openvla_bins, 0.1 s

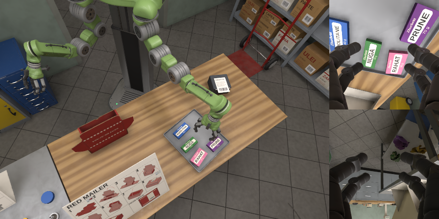R -759 -119 1188, -34 78 53, 83 51 -23, 49, tips 19 -33 147, 18 33 146, -18 33 147, -18 -33 146. L 222 125 1120, -12 57 81, 84 49 -23, 72, tips 19 44 146, 18 -44 147, -18 -44 147, -18 44 147. Base. Camera 2009, 4 -47 -88

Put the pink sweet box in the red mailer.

129 131 127 129 128 128 100 128 128 128 128 128 128 128 128 128 128 128 128 129 131 129 129 128 128 145 128 128 128 128 128 128 128 128 128 128 128 128 140 140 124
